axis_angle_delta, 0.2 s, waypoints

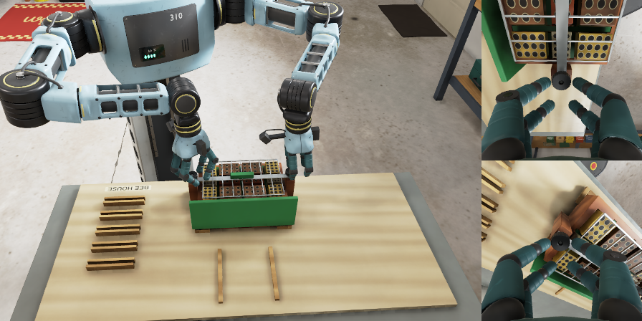R 432 -58 994, 10 2 -99, -23 97 0, 27, tips 18 -23 131, 19 21 131, -19 16 129, -19 -15 129. L 526 181 993, 4 9 -99, -91 41 0, 29, tips 19 22 131, 19 -23 131, -19 -18 130, -19 18 130. Base. Camera 1101 -291 1681, -65 35 -67, 47 88 0

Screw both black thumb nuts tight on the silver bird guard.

right position: -0.4 0.9 0.1; rotation: 0.01 0.00 1.00 30.4; gripper: 3.2; thumb: 0.0 -0.2 0.0; index: 0.0 0.2 0.0; middle: 0.0 0.6 0.1; ring: 0.0 -0.8 0.2
left position: -1.0 0.2 0.1; rotation: 0.01 0.00 1.00 30.2; gripper: 3.3; thumb: 0.0 0.2 0.0; index: 0.0 -0.2 0.0; middle: 0.0 -0.5 0.1; ring: 0.0 0.5 0.0
base: 0.0 0.0 0.0
